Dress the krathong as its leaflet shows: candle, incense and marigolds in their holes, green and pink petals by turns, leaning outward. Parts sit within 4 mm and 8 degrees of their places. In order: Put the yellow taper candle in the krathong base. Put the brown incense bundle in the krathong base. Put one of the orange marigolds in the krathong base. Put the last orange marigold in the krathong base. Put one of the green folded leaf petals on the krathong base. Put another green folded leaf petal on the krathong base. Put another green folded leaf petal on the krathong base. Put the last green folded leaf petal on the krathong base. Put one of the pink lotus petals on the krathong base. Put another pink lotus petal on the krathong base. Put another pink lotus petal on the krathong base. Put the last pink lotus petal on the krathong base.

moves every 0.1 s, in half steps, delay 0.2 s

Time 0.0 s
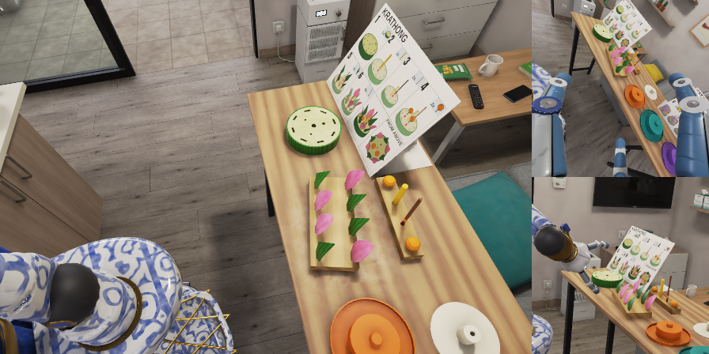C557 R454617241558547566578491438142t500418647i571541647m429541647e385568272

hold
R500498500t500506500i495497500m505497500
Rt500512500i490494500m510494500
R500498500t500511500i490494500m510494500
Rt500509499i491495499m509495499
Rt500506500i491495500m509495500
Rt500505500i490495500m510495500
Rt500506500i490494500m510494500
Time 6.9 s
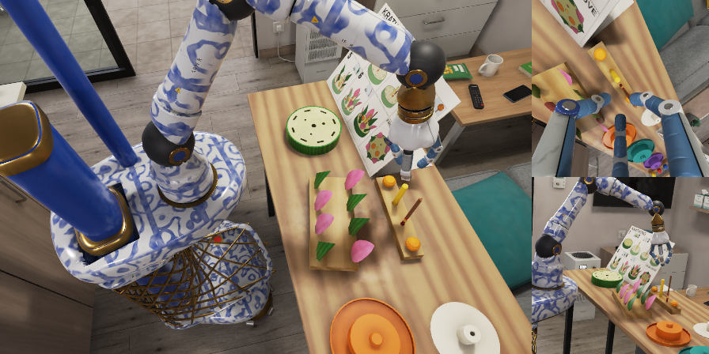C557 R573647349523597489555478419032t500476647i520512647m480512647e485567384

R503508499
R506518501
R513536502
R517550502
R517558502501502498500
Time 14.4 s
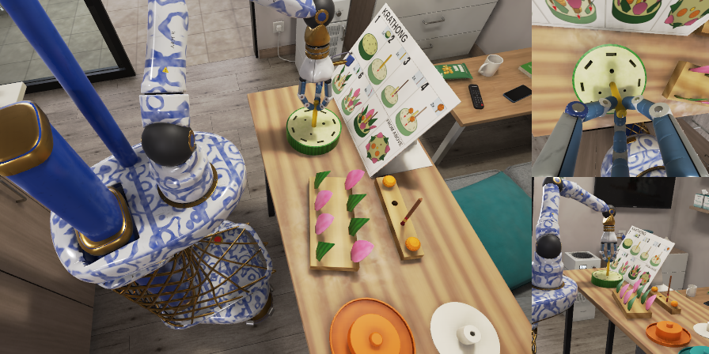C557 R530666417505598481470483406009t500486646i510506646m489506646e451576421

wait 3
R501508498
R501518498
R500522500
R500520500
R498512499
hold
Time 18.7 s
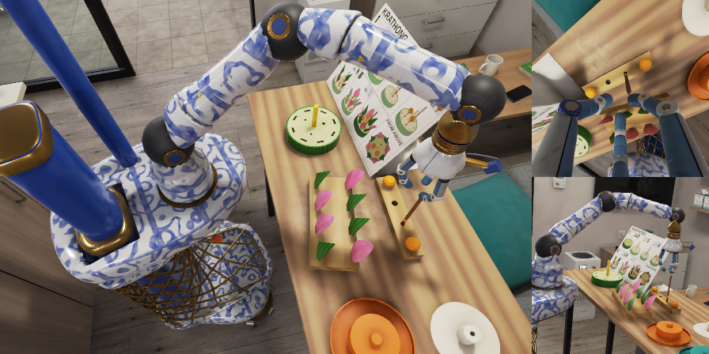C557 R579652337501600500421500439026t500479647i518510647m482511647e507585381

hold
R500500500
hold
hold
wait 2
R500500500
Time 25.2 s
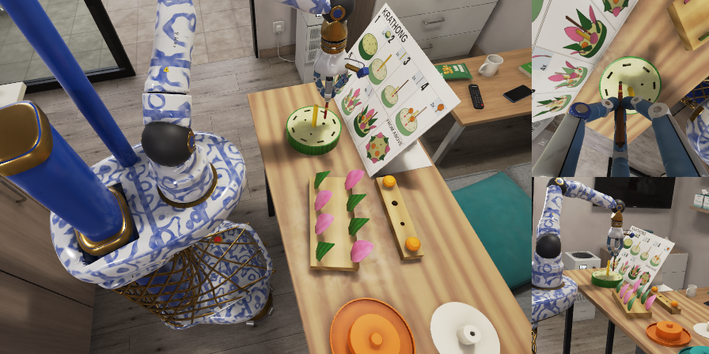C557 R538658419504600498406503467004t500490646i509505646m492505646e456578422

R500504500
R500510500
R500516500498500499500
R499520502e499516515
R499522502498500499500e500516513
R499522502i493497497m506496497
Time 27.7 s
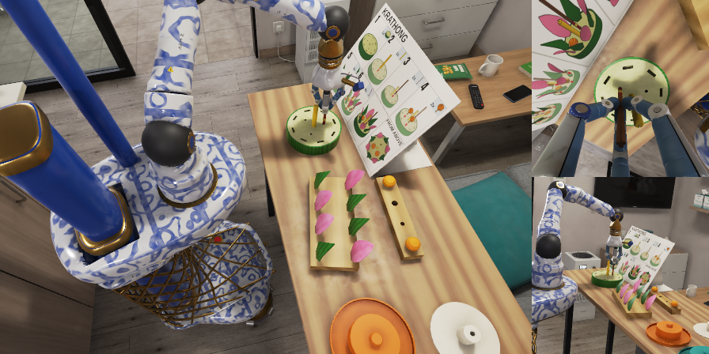C557 R538670419504600497406503467004t500490646i509506647m491505647e457583426

R500496500t500499500i501501500m499501500
Rt500498500i502501500m498501500
Rt500498500i502501500m498501500
Rt500495500i505503500m494503500
Rt500493500i507504500m492504500
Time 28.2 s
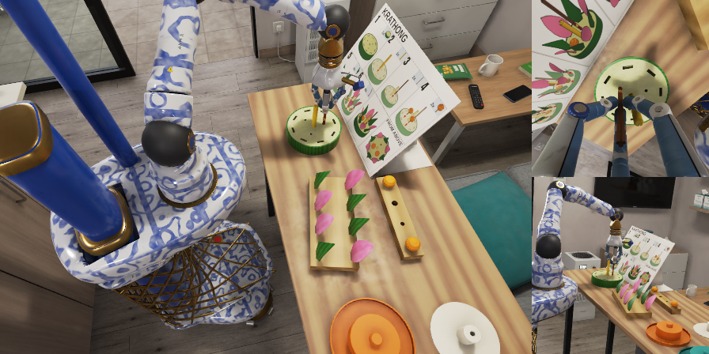C557 R538669419504600497406503467009t500487646i511507647m490506647e457582426

Rt500494500m494504500
Rt500496500
hold
hold
R501494498t500495500i504502500m495503500
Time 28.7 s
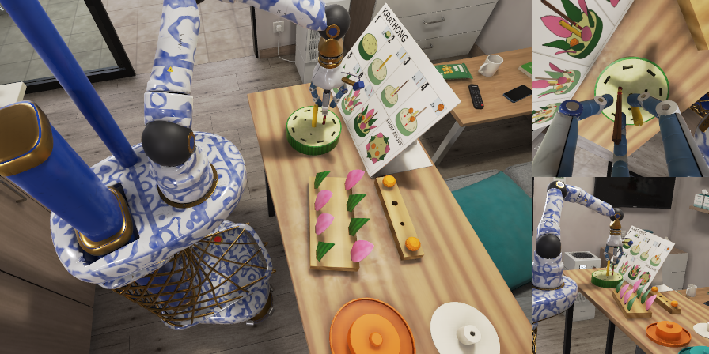C557 R538669419504600497406503467025t500480646i518510647m482510647e457582426

R500486500t500489500i509505500m491505500
R500470500
R500452500
R501434498
R503422495
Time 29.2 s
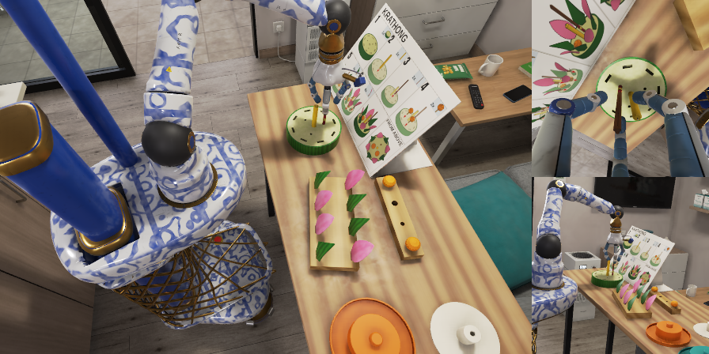C557 R538665419504600497406503467043t500469647i525515647m475515647e457581425

R515426478502500501500
R532440458504502502500
R554462426506502501500
R571480401507502499500
R580494386509502500500
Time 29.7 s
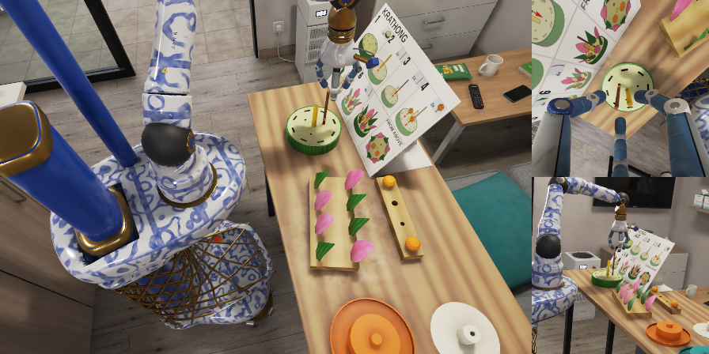C557 R542647413504600499405504468046t500468646i527516647m473515647e457575419

R585500381508502502500e602512454
R586504379507502504500e610524447
R580510388508502506500e610534440
R567530404507502508500
R555552424506502510500
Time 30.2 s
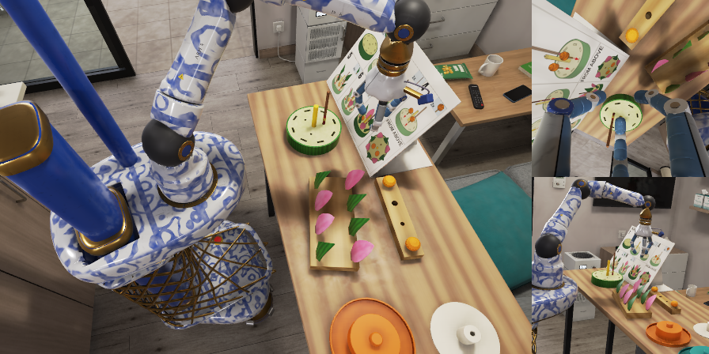C557 R563646383501600506405503470046t500468646i527516647m473515647e482577407

R539576448506502510500
R527592462505502512500
R520596472504502511500
R518590477505500509500
R512566484504500506500
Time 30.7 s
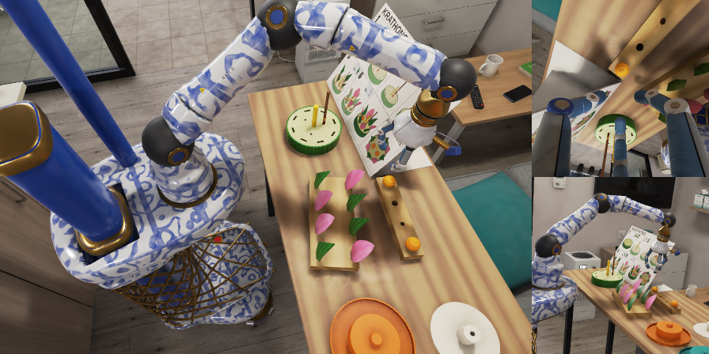C557 R574663367490599511404494471046t500468646i527516647m473515647e505590394

R508540488
R504518495500502500500
R501506498
R500500500500500500500
hold
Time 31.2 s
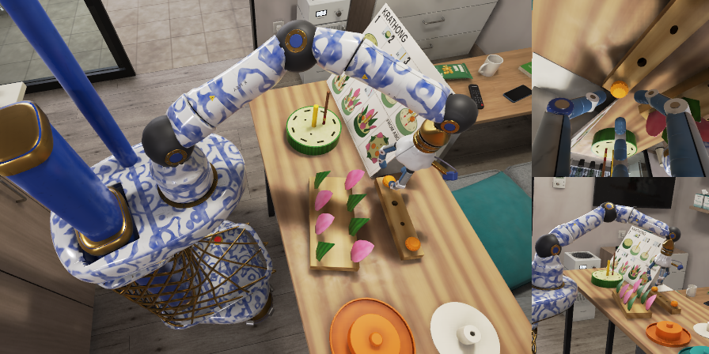C557 R577676364486598513405490472046t500468646i527516647m473515647e513599389

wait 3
R500508500
R500516500
R500528500
R500536500e507522508
R500536500
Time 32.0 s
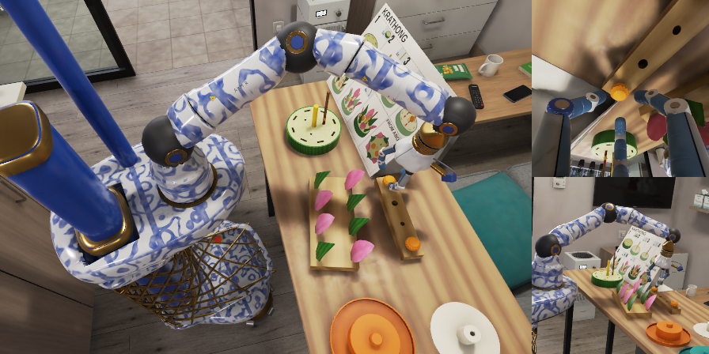C557 R577678364486598513405490472046t500468646i527516647m473515647e513600390

R499532502
R500520500
R500512500
hold
hold
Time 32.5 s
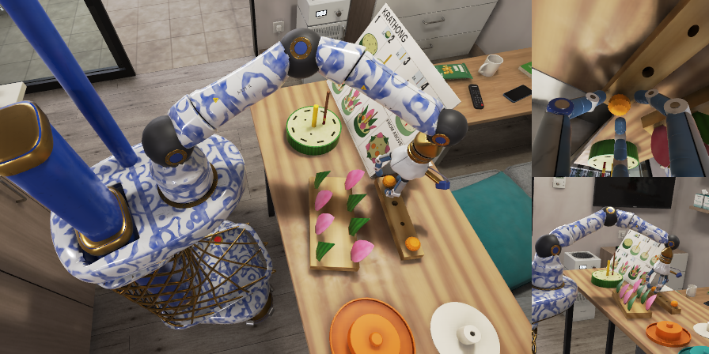C557 R577686364486598513405490471046t500468646i527516647m473515647e514604391

hold
R500500500t500505500i495497500m505497500
hold
Rt500505500i495497500m505497500
Rt500505500i495497500m505497500
Rt500505500i495497500m505497500
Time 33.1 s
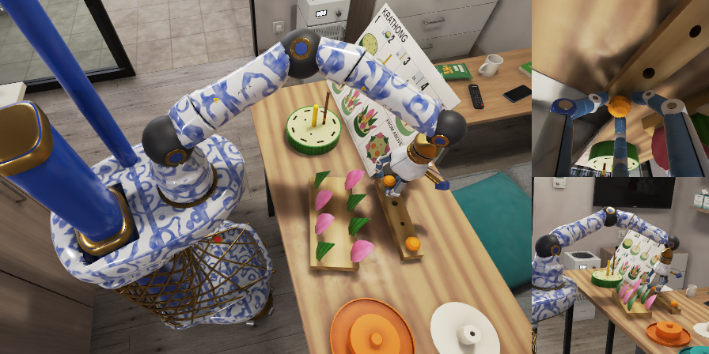C557 R577686364486598513405490471037t500473646i523513647m477513647e515604391

Rt500505500i495497500m505497500
Rt500501500i498499499m503498499
Rt500503498i495497497m505497497
hold
hold
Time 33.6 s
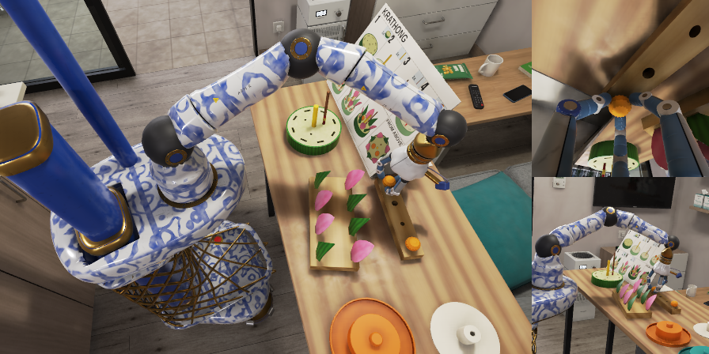C557 R577686364486598513405490471030t500476647i520512647m480511648e515604391

Rt500503499
hold
hold
R500494500
R500484500
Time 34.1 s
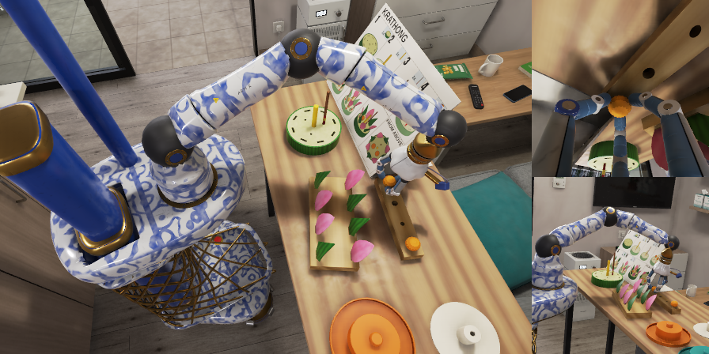C557 R577686364486598513405490471029t500476646i519511646m481511646e515604391

R500470500
R497456501
R489444504
R477436506500502500500
R451434514499504497500
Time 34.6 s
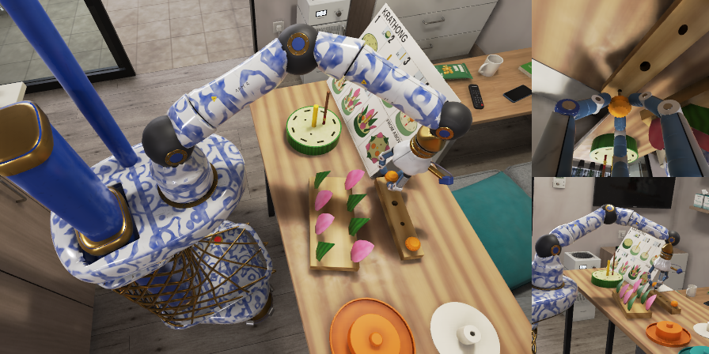C557 R576679364486598513405491471029t500476646i519511646m481511646e513602390

R427436522500504496500
R407438530500506496500e412422548
R397442534499508497500e401424547
R395456546499508497500i497497499m504498499e392430543
R396468558498506499500e387440536
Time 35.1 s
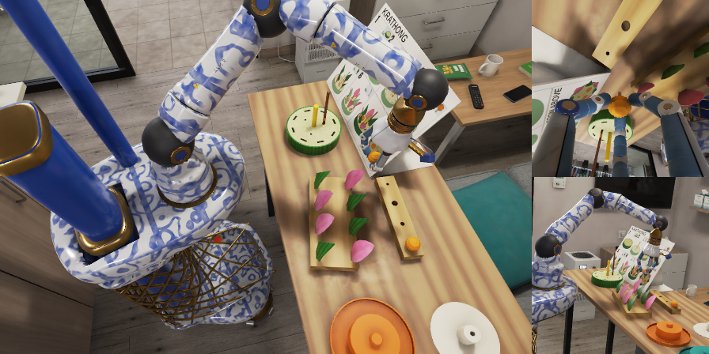C557 R560663369491599514403495476029t500476646i519511646m481511646e498585398

R399482571499506502500e388454532
R401494583498506504500e394466530
R414508589499506506500e409482531
R433520592499506506500e430498533
R461536588501506507500e465516536
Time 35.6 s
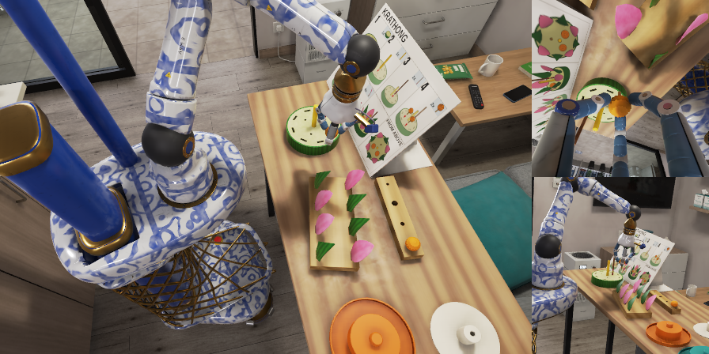C557 R534658387494599514402496482029t500476646i520510647m481511647e469570407

R485550582501506507500
R501558563
R504554542501502503500
R503540521
R501526507
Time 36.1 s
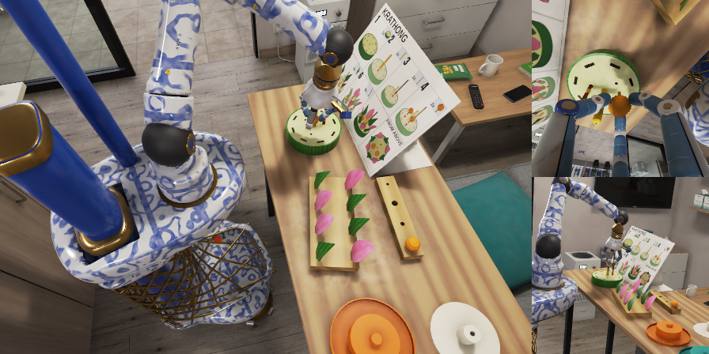C557 R527669407490598514401492486029t500476646i520510647m481511647e461574416

R500512500
hold
Ri495499499m503498499
hold
hold
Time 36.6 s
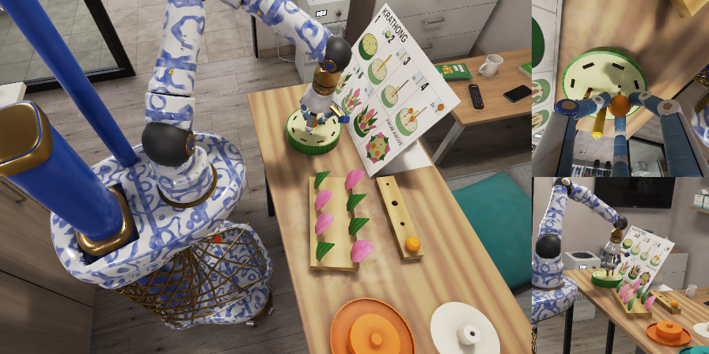C557 R527674409490598515401492487029t500476646i520510647m481511647e463577419

hold
Ri496497498
hold
hold
R500506500497500501500
